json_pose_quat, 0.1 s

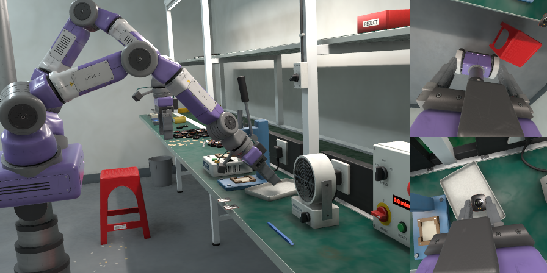R 701 -185 54, 65 0 -76, 0 -100 0, 32. L 427 48 184, 0 0 -100, 0 -100 0, 94. Camera 226 -1368 397, 23 96 -16, 97 -24 -6
{"right": {"position": [0.701, -0.185, 0.054], "rotation": [0.001, -0.939, 0.001, -0.345], "gripper": 0.032}, "left": {"position": [0.427, 0.048, 0.184], "rotation": [0.000, 1.000, 0.000, 0.000], "gripper": 0.094}}

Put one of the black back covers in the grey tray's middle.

{"right": {"position": [0.719, -0.167, 0.042], "rotation": [0.001, -0.938, 0.001, -0.346], "gripper": 0.031}, "left": {"position": [0.427, 0.047, 0.184]}}
